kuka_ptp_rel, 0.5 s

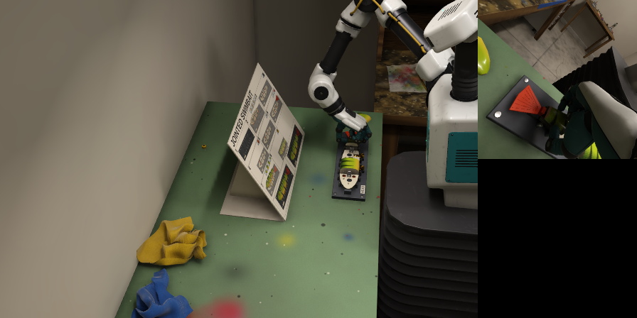R joints -43 141 111 -39 62 8, 280 -275 35, -1 12 -99, -100 -2 1, 16, tips 17 24 107, 17 66 107, 7 44 67, -10 41 60, -22 41 54. Torso joints 270. Base. Camera 265 1283 1226, 19 -76 -63, -98 -20 -5

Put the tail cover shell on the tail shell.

PTP_REL {A1 -1.20, A2 0.67, A3 -0.38, A4 0.13, A5 -0.88, A6 0.24}
GRIP(13.5)
